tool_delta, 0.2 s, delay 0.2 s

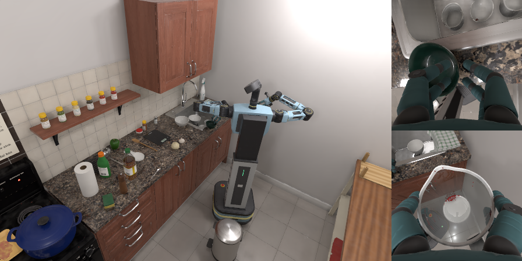R 733 1064 2065, -38 75 54, 82 1 57, 112, tips 19 -67 128, 19 67 129, -19 60 133, -19 -62 132. L 270 1271 2041, -35 94 2, 69 24 68, 21, tips 19 18 131, 19 -18 131, -19 -19 131, -19 19 131. Base. Camera 2231, 3 57 82, 100 -6 0

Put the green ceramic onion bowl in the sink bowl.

R500500500500500500490t499519505i501470505m501441496r502561497 L497500512500500500501t500500500i500500500m500500500r500500500
